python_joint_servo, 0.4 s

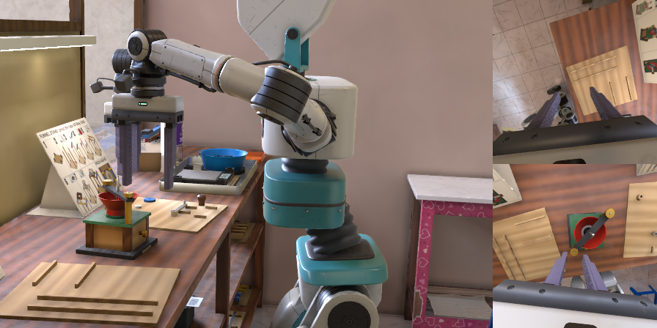R joints 110 5 -96 75 -70 91 -85, 468 25 224, 0 0 -100, -43 -90 0, 38. L joints 148 70 -126 110 -67 102 112, 370 370 274, 0 0 -100, 97 -24 0, 75. Torso joints 321. Base. Camera 170 1712 573, 1 -98 -19, -100 -1 3
right.servo_j([1.912, 0.088, -1.670, 1.301, -1.223, 1.597, -1.490])
right.gripper.move(0.038)
left.servo_j([2.582, 1.221, -2.206, 1.917, -1.169, 1.784, 1.963])
left.gripper.move(0.075)
torso.move(0.321)
base.move(0.000, 0.000, 0.000)

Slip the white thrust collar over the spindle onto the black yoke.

right.servo_j([1.935, 0.284, -1.691, 1.439, -1.219, 1.603, -1.574])
